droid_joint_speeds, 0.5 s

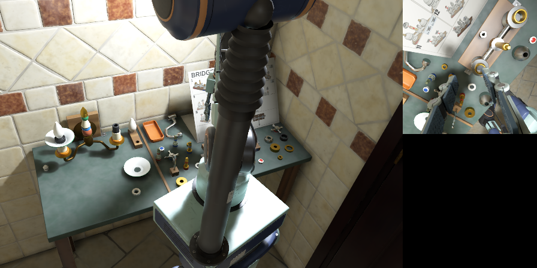R joints 36 37 -8 109 9 34 6, 378 -313 184, 0 0 -100, -82 -57 -1, 49. Torso joints 423. Base. Camera -355 473 1049, 53 -52 -67, -64 -76 9

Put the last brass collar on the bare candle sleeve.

[0.51, 0.19, -0.06, -0.32, 0.07, 0.14, -0.30, 0.65, 0.000, 0.000, 0.000, 0.000]
